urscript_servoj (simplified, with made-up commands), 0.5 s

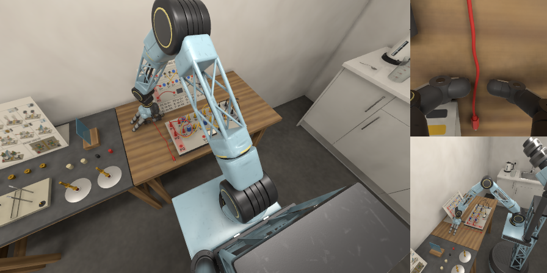R joints -4 44 17 103 -22 28 -57, 741 208 4, 14 7 -99, -2 100 7, 20, tips 0 -22 157, 30 125 157, 0 21 160, -30 123 159. Torso joints 510. Base. Camera 4 173 789, 51 -24 -83, -43 -90 0
servoj([-0.0636, 0.7621, 0.2980, 1.7893, -0.3833, 0.4818, -0.9923])
rq_move(221)
set_thumb([0.000, -0.022, 0.157])
set_index([0.030, 0.125, 0.157])
set_middle([0.000, 0.021, 0.160])
set_ring([-0.030, 0.123, 0.159])
set_torso([0.510])
set_base([0.000, 0.000, 0.0000])

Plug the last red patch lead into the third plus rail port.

servoj([-0.0628, 0.7651, 0.2995, 1.7894, -0.3829, 0.4775, -0.9932])
rq_move(244)
set_thumb([0.000, -0.017, 0.158])
set_index([0.030, 0.126, 0.157])
set_middle([0.000, 0.012, 0.160])
set_ring([-0.030, 0.125, 0.157])
